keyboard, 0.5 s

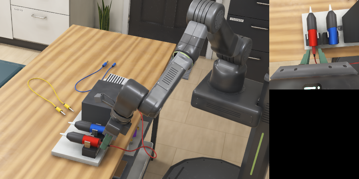R -27 886 1110, -32 94 10, 28 0 96, 28. Base. Camera 962, 4 52 85, 100 -8 0

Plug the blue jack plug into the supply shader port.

> d23 r45 w21 e3 z4
